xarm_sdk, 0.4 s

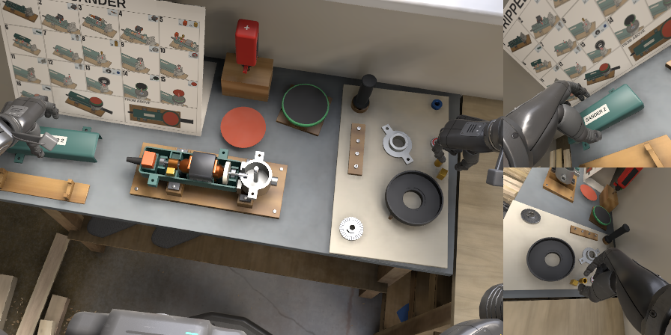R 552 -425 93, -8 -15 -99, 40 90 -16, 9, tips 16 30 125, 15 64 125, 7 43 74, -10 40 66, -22 39 59. L 491 409 63, -1 0 -100, -100 -4 1, 76, tips 15 -1 125, 24 -92 126, 7 -92 126, -10 -40 66, -21 -39 59. Base. Camera 72 -94 1143, 36 5 -93, 16 -99 0
right.set_servo_cartesian([552.1, -424.9, 92.5, -170.5, -0.5, 155.8])
right.set_gripper_position(81)
right.move_thumb(15.5, 29.6, 124.5)
right.move_index(15.5, 64.1, 125.1)
right.move_middle(6.7, 43.4, 74.0)
right.move_ring(-9.8, 40.2, 65.7)
right.move_little(-21.6, 39.2, 59.0)
left.set_servo_cartesian([491.2, 409.5, 63.1, 179.7, 0.2, -87.7])
left.set_gripper_position(675)
left.move_thumb(15.0, -0.9, 124.5)
left.move_index(24.1, -91.9, 126.0)
left.move_middle(6.7, -92.4, 125.6)
left.move_ring(-9.6, -40.3, 65.6)
left.move_little(-21.5, -38.9, 59.2)
base.move(0.0, 0.0, 0.0)

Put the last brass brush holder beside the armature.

right.set_servo_cartesian([553.1, -431.1, 64.5, -169.8, 0.1, 156.7])
right.set_gripper_position(85)
right.move_thumb(15.4, 28.9, 124.8)
right.move_index(15.0, 64.5, 125.4)
right.move_middle(6.6, 43.5, 74.2)
right.move_ring(-9.8, 40.1, 65.2)
right.move_little(-21.4, 39.2, 58.6)
left.set_servo_cartesian([491.0, 409.7, 63.0, 179.7, 0.1, -87.7])
left.set_gripper_position(676)
left.move_thumb(15.1, -1.0, 124.6)
left.move_index(24.0, -92.1, 125.9)
left.move_middle(6.7, -92.5, 125.6)
left.move_ring(-9.7, -40.3, 65.0)
left.move_little(-21.3, -38.9, 59.3)
base.move(-0.1, 0.1, 0.0)
